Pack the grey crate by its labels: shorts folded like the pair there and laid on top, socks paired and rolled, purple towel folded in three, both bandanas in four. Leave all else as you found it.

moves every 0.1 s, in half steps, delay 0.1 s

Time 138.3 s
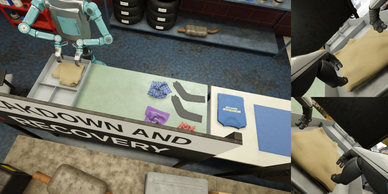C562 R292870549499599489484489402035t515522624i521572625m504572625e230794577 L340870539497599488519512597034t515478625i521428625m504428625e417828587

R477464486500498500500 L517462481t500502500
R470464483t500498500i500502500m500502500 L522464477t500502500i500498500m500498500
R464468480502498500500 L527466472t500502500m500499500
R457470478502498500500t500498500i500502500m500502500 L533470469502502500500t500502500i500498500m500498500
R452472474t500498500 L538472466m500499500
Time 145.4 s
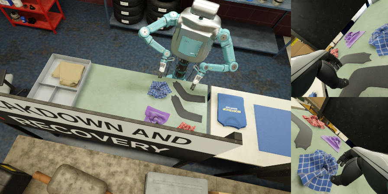C562 R556855497496599490464489407043t515518624i521576626m504576626e509776556 L632855465496599491544510589043t515483625i522424625m504423625e718817501

hold
hold
E506500
E525498
E547497
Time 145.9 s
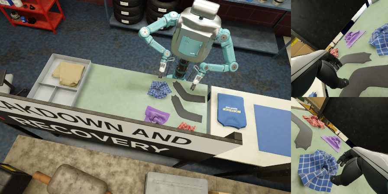C562 R556855497497599490464489407043t515518624i521576626m504576626e509776556 L632855465496599491544510589043t515483625i522424625m504423625e718817501

E557496
E546496
hold
hold
hold
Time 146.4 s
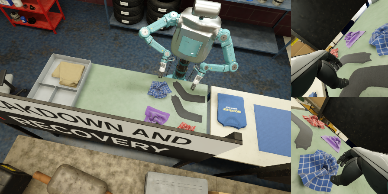C562 R556855497497599490464489407043t515518624i521576626m504576626e509776556 L632855465496599491544510589043t515483625i522424625m504423625e719817500

hold
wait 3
B506502493
B518504479
B528505467
B529505466
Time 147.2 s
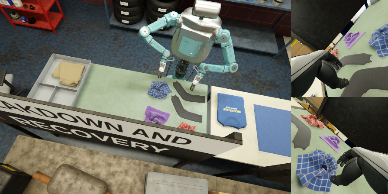C562 R554854497496599490462489408043t515518624i521576626m504576626e508776556 L629854463495599491547511588043t515483625i522424625m504423625e716817495

B519504477
hold
hold
hold
hold
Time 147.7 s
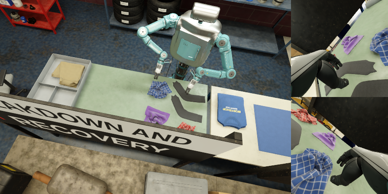C562 R547855494496599490455489411043t515518624i521576626m504576626e505776557 L619854454495599491553510584043t515483625i522424625m504423625e708817481

hold
hold
hold
hold
Re498502501 Le499506498
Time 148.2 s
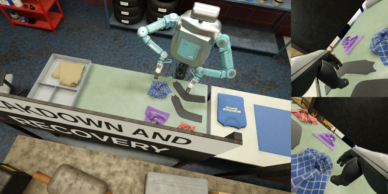C562 R547855494496599490456489411043t515518624i521576626m504576626e505776557 L619855455495599491553510584043t515483625i522424625m504423625e708817481

R500498500e496506501 L500498500e498512494
Re494508502 Le497518490
Re492510502 Le497522488
Re492514502 Le494526487
Re492516502 Le494530485
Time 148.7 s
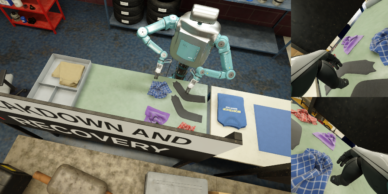C562 R547855494496599490455489411043t515518624i521576626m504576626e504778557 L619855454495599491553510584043t515483625i522424625m504423625e708820480

Re490518503 Le491532484
Re490520503 Le491534482
Re490520503 Le488534480
Re492520500 Le488536480
Re492518500 Le486534481
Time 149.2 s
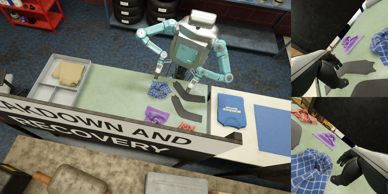C562 R547855494496599490456489411043t515518624i521576626m504576626e502783558 L619854454495599491553510584043t515483625i522424625m504423625e706829475

Re494516500 Le486532481
Re494514500 Le487528483
R500502500e496514499 Le488522487
Re498510499 L498502501e491516490
R500502500 Le494510493
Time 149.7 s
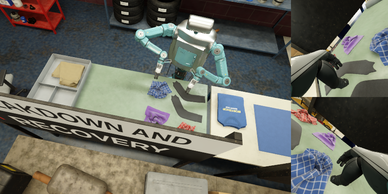C562 R547855493496599490456489411043t515518624i521576626m504576626e500787558 L619854454495599491553510584043t515483625i522424625m504423625e703836471

L500502500
hold
hold
R509502493500496500500 L509504489500506500500
R517502485502492499500m500499500 L516506477500512500500t500499500m500501500
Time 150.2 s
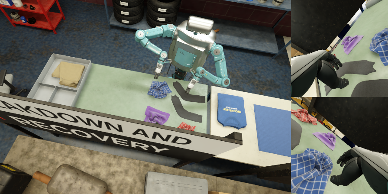C562 R547855493496599490456489411043t515518624i521576626m504576626e500788558 L619854454495599491553510584043t515483625i522424625m504423625e702838470

R529504477502488499500 L527510463502518499500
R537506471502484499500t500501500i500499500 L535512455501524498500m501500500
R541508468502482499500 L536512450501528498500i500501500m500501500
R540508466502482499500m500499500 L536514450502528499500i499500500m500500501
R540512466502480499500i500499500e520496459 L534514451500528500500t501495500i499503500m500501500
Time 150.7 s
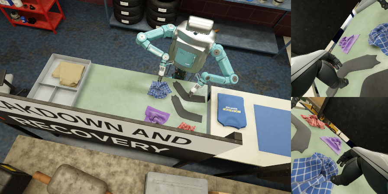C562 R555856487497600492468491406042t515519624i521575626m504575626e503788550 L627857444495600494569508572042t515482625i521425625m504424625e717827471

R538514466502480499500t500501500 L532516451500528500500t500499500i500502500m500502500
R538514466502482499500i500499500m500499500 L532518451502528499500t500495499i500503500
R541516468502482499500 L530520452502526499500t500500499i501500500m500501500
R541518468502482499500t500504499i500497499m500498499 L530520452499526498500t500501500m500501500
R540520466502482499500t500501500i500499500m500499500 L528520453499528498500t500501500i500501500
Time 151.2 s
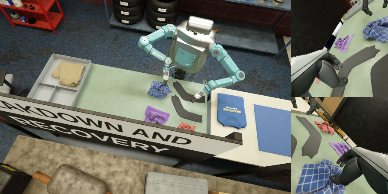C562 R566860478498600494484493401039t515519624i521574625m504574625e509789540 L635862431494600496585507552036t515478624i521427625m504426625e726816472

R540520464499482498500t500504500i500497500m500498500e526508466 L526522451501528498500i500501500
R540520464499482498500t500500501i500500501m500499500 L524522452501528498500t500501500i499500500
R540520466502482499500t500504500i500497500m500498500 L524524454501528498500t500496500i500502500m500502500
R542522465502482499500t500499500i500501500m500501500 L525524456499528498500t500500501i500501500m500501500
R542524463502482499500m500501500 L522524454499528498500i500501500
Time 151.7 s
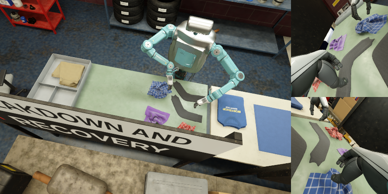C562 R577865469500600495501495400033t515523625i521571626m504572625e516792530 L642868419495600499595505529035t515478624i521428625m504428625e724816469

R543526461502482499500i500501500m500501500e538510464 L522526452499528498500t500501500i500499500
R545530460500480500500e540514466 L519526451499528498500
R547532460500480500500e543516467 L519528451499528498500
R543536461500482500500e545520469 L518532453499528498500
R541542461500482500500 L517538456499526498500
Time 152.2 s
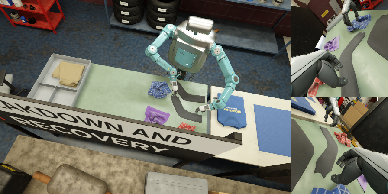C562 R589873458501600496518496402036t515521624i521572625m504573625e526795521 L648875406496600500600504504035t515478624i521428625m504428625e713821464

R536548467500482500500 L514542463499526498500
R531550470502482499500t500501500i500499500 L512544470497526497500
R521546479500486500500m500499500 L508542477498520499500t500499500i500501500m500501500
R513540488500492500500 L504538486499514498500
R505524495 L503524495
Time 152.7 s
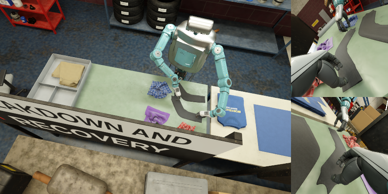C562 R597885451501600498532497405035t515522624i521571625m504572625e537802515 L651885398496600501598504483035t515478624i521428625m504428625e695822457

R501508498m500499500
hold
hold
hold
hold
R500504500 L500504500
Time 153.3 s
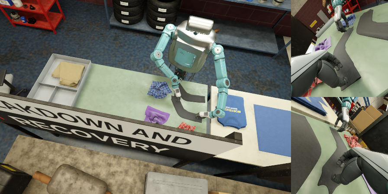C562 R597887450501600498533497406034t515522624i521571625m504571625e539804515 L651887398497600501598503481034t515478624i521429625m504429625e691822455

R500512500 L496512501500498500500
R499520498 L492518502500496500500
R499522498 L492522502500494500500
R500520500498498501500 L494522502
R500520500 L494520500500496500500
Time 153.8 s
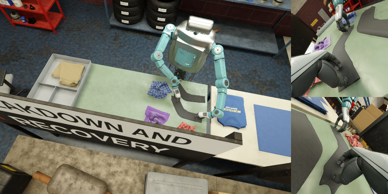C562 R597891450501600497533497406034t515522624i521571625m504571625e540807515 L650891398497600501599503484034t515478624i521429625m504429625e690823456

R498520499 L494516500
R499514498 L496512501500498500500
hold
R498510499 L500510500500500500500
R498508501t501500500
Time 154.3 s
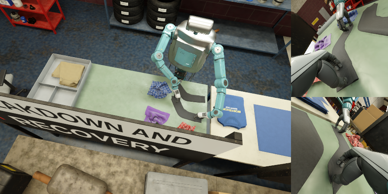C562 R597893450501600497533497406034t514522624i521571625m504571625e541809515 L649893398497600500599503486034t515478624i521429625m504429625e688824456

R498506501 L501508502
hold
R498506499
Rt501502500i500497500m500499500 Lt501497500i500502500m500501500
R499506496t501511498i500492498m500496499 L499506502t501487498i500508499m500505499
R499506496498500499500t502522494i499485496m500493498 L496506501t502476493i499515496m500508497
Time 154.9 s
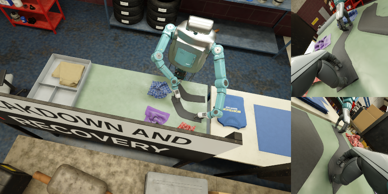C562 R597893450501600497534497406033t515523624i521571625m504571625e541809515 L649893398497600500599503486033t515478624i521429625m504429625e689824456

R500506494t504533488i499479493m500489496 L496508501501500502500t504467488i499522493m500512496
Rt503527489i499482494m500489497 L496506501i499518494m500511497
R501502496498502499500t502515494 L497502503501500504500t501487495i500511497
R503504497m500495499 L497504503i500512496m500504500
R501506496t502509497i500489496m500497500 L496506501t501490497i500510497
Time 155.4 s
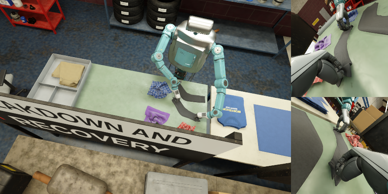C562 R597893449501600496533495406000t516546618i520557623m504559622e541810516 L648893398496600500599504486000t517456619i520442623m504443622e688825456

R501508496498500501500m500497500 L496508499t501491497
R501508496t501506498i500490497 L496508501501500502500t500494499i499508498m500501501
R501508496t501508498i499488497m500497500 L496508501t500493498i499509498m500502501
R501508496499498498500t501507498i499489497 L496508501
R501508496498498499500t502515494i499485494m501494499 L496508501501500502500t501485494i500514495m500505499
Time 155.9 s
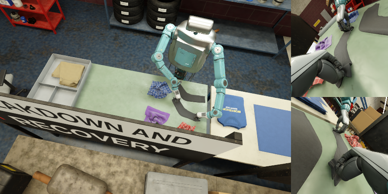C562 R598893448502600494533493406000t516546619i521556623m504556623e541811516 L646893399494600500599506486000t517457621i520442624m504444623e687825456

R499508496498500501500 L496508501t501485494
R499508496t503520490i499481491m501493497 L496508501501500502500t502478489i499519492m500507497
R499508498498500501500 Lt502477489
Rt503521489i498480491m500493497 Lt502476488i499521491m501507497
R499504498 Lt504475487i500522490
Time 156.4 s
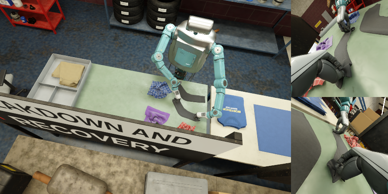C562 R598894447503600491533491406000t515551618i523550622m505553622e541812516 L645893399491600501599509486000t516457621i519442625m504447623e687825456

R498504499t504517491i497487494m500493498 Lt504474487i502523490m501508497
R498506499i498486493 L502508499502500499500m500508496
Ri499485493 Li498523489
R498508499t506519490m501492497 Lt503474486i500524489m500509496
hold
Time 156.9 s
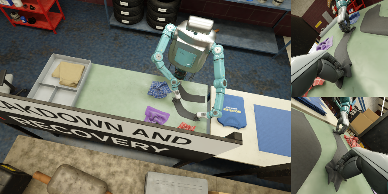C562 R598893447503600491533490406000t513550619i520549622m504553623e541813516 L645893399491600501599509486000t516456622i520442625m504447623e686825456

R498508501t506520489i499485492
Lt502473486
L502508501i498524489
Rt506520489m500491496
Lt503473485i498525488m501509495
R499502498500500500500t502490505i500506503m500502502 L499502498500500500500
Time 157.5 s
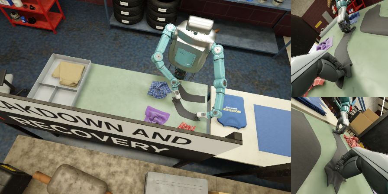C562 R598893447503600491533490406000t513551619i521548622m504552623e541813516 L645893399491600501599509486000t516456622i520443626m504448624e686825456

Rt502493505i500503503m500499502 Lt503472485
Rm500498502
Rt502496504i500497501m500496501
Rt502497503i500496499m501495500
R498506501t502498502i499495499m501495500
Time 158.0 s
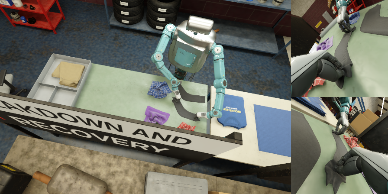C562 R599893446503599490533490406000t513549623i522552626m503551626e541813516 L645893399491600501599509486000t517456622i521443626m505448624e686825456

Rt503509496i498489496m501493497
Rt505525488i496479490m501487493
Rt507533482i496473486m501484491
Rm501484491
hold
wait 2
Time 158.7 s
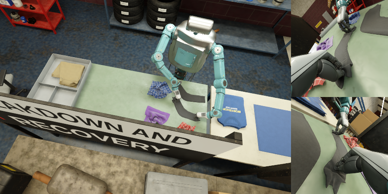C562 R599893446503599490534490406000t513551623i522547625m504550626e541812516 L645893399491600501599509486000t517455622i521443626m505448624e686825456

R497506505i496477487m502485492
R496506507504500501500t506526487i497481490m501487493
R494504508t504507496i499495497m501497497
R496502507504502501500t502496501i500501500m501499499
R498502507t502488501i500507501m499505499
R497500505504500501500t502490502i500504501m500502499
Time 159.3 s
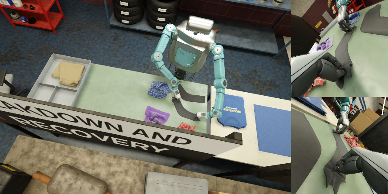C562 R598893448503600492533492406000t513551623i522549625m504552626e540812516 L645893399491600501599509486000t517455622i522443626m505448624e686825456

R497498503t502485502i499509501m500508499
R501496502502500501500t502489503i500504501m500504500 Lm500510495
R500496500502500501500t502484503i500510501m500507500
R502494499502500501500t501494501i499503500m500501500
R499494498502500501500t501491500i499508499m500505500
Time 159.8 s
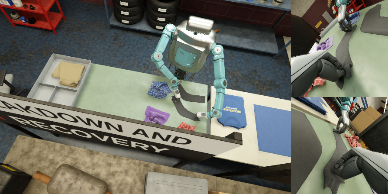C562 R598892449502600495533495406003t515539624i522556626m504558625e540810516 L645893399491600501599509486000t517455622i522443626m505448624e686825456

R499494498504500501500t500498500i500502500m500501500
R501494496t500493500i500507500m500506500
R500494494t500498500i500502500m500502500
R502494493502500501500t500492500i500507500m500507500
R503494495t500489500i500511500m500511500
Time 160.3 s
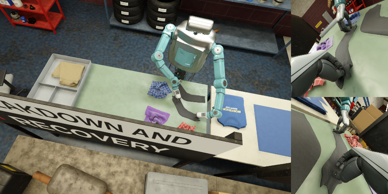C562 R598890448501600497533497406019t515530624i521564625m504564625e541808515 L645893398491600501599509486000t516455622i522443626m505448624e686825456

R503496497t500485500i500515500m500514500
R499498498
Rm500506500
hold
Li498525488
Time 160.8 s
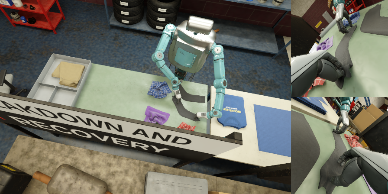C562 R598889447500600498533498406049t515515624i521579625m504579625e542806514 L645893399491600501599509486000t516455622i522443626m505447625e686825456

hold
hold
Li498526488
hold
hold
Lt503472485m500511494
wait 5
R500502500
R499510498
R501516498
R501518498
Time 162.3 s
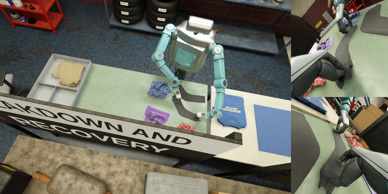C562 R598890447500600498533498406050t515514624i521580625m504580625e542807514 L645893398491600501599509486000t517455622i523443626m505447625e686825456

R501518498499500498500
R499514498
R500510500
hold
R500508500t501502500
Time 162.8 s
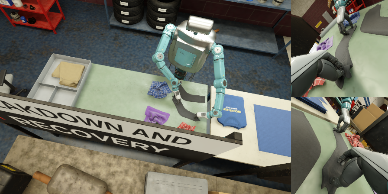C562 R598893447501600498533498406051t515513624i521580625m504580625e543809514 L645893399491600501599509486000t517455622i523443626m505447625e686825456

hold
Ri500499500
R499506498t501514499i500492499m500496499
R501506496t502526495i499484497m500492498
R502506493t503537489i499477494m501487497
R502506493t503530490i499479495m501487498
R502504493498500501500t502516495i500487497m500490499
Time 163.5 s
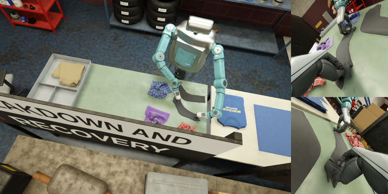C562 R598893446501600498533498406016t516537620i520564623m504572623e544810514 L645893398491600501599509486000t517454622i523443626m505447625e686825456

R503504495t500505500i500493499m500494500
R503504495498500499500t500501501i500495500m500497501
R500506494t500498502i500496500
R500506494t499494503i500500501m500501502
R500506494t499490504i501504502
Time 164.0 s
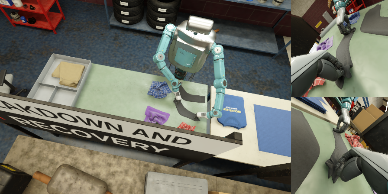C562 R599893444502600496533496406002t517543620i520558623m505562623e545811514 L645893399491600501599509486000t517454622i523443626m505447625e686825456

R501508496500500500500t498488504i501506502m500503502
R501508496498500501500t499492503i501503502m500500502
R499508496t499499501i500501500m500500501
R499508496498500501500t501509498i499493498m500497499
R498508494t502521492i499485495m500493497 Li496526487
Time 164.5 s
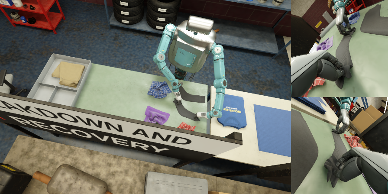C562 R600893443502600495533495406010t516536623i521561625m504562625e546811514 L645893399491600501599509486000t517454622i523443626m505447625e686825456

R500508494498500499500t503528486i499481492m500490495
R501506496498500499500t503525487i499482492m500491496
R501506498498500499500t503525487m500492497
R499506498t504526487i500481492
R498508499m500492497
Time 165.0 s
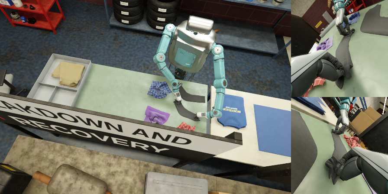C562 R600893442503600493533492406000t515543622i518558624m504558623e546812514 L645893399491600501599509486000t516454622i523443626m505447625e686825456

Rt505527486i503480491
Ri504479491m501492497
R498506501
hold
Rm501491496
hold
Rm500491496
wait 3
R500498500t505528486 L500494500
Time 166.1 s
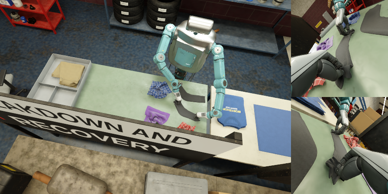C562 R600893442503600492533492406000t514543622i516558624m504557624e546812514 L645893399491600501599509486000t516454622i523444626m505447625e686825456

R500486500e491500505 L501484502
R501470502i503478491e483498507 L503470503
R500462506t505528485m501491496 L504462507499500498500
R503462510i501477490 L503462512
R503468510m501490496 L504470515501498498500
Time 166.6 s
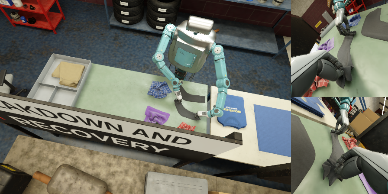C562 R600887443503600493533492406000t517543623i524557625m504556624e543811515 L646886400492600501599508486000t516454622i522444626m505447625e692825457

R503476512501498502500t504528485 L504476515
R504480515501496502500t504528485 L505482519500498500500
R505484519502496499500 L507484525500496500500
R507486523502496499500m500490495 L511486530499496498500
R508488529502496501500i495482491 L512488534499496498500
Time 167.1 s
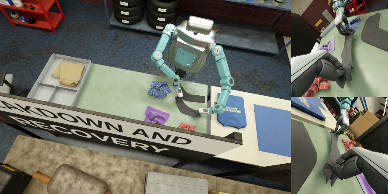C562 R601881447502600493535493407000t515545622i525553624m504556624e539807515 L647881405493600501599507489000t516454622i522444626m505447625e703825461

R507490531 L513488538
R506492536502498501500 L512490542502496499500
R507494538502496499500e485492506 L513494544501496498500
R507496531502496499500i498484492 L513496538
R505498524 L510498528
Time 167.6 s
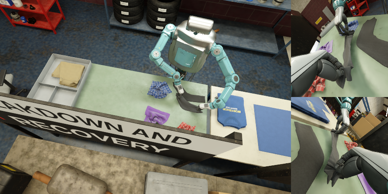C562 R603879455502600495538494408000t514549621i522551623m502558625e535806517 L651878416496600500600504492000t516454622i522444626m505447625e716823467

R504500513 L504500515
hold
Rm503487494
hold
Ri500483491
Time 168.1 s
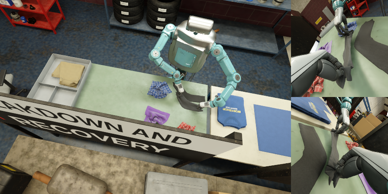C562 R604879458502600495539495408000t512550620i520551623m503559626e534806518 L652878418495600501600505492000t516454622i522444626m505447625e719822469

hold
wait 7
R499494504500498500500 L502494508500498500500
R498488509 L504488515
R498480515500498500500 L507482523500498500500
R497478519 L508482529500498500500
